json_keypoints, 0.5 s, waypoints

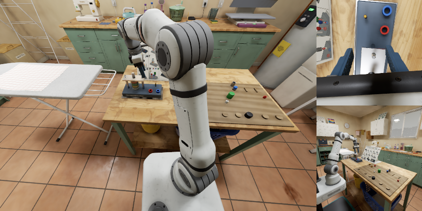R 560 209 163, 2 -20 -98, -100 -6 0, 60. Base. Camera 0 147 527, 63 -3 -77, -5 -100 0
{"arm": {"points": [557.7, 233.5, 280.0, 599.2, 211.2, 162.7, 519.9, 206.6, 162.4]}, "base": [0.0, 0.0, 0.000]}

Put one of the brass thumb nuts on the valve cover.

{"arm": {"points": [556.5, 33.1, 233.0, 597.2, 41.1, 113.6, 526.8, 4.2, 113.6]}}
